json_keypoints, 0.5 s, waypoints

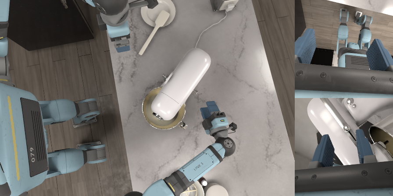R 835 -26 264, -5 93 -35, -34 -35 -87, 42. L 542 234 559, 0 0 -100, 0 -100 0, 94. Camera 560 -57 1160, 4 13 -99, 98 -20 1
{"right": {"points": [840.5, -138.5, 306.8, 845.3, -15.7, 291.3, 824.3, -37.3, 237.2]}, "left": {"points": [542.3, 234.0, 679.4, 542.3, 177.0, 559.4, 542.2, 291.0, 559.3]}}

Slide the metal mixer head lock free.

{"right": {"points": [819.6, -69.3, 282.1, 826.5, 53.4, 266.2, 803.9, 32.1, 212.6]}, "left": {"points": [541.7, 233.7, 679.5, 541.8, 176.7, 559.6, 541.6, 290.7, 559.5]}}
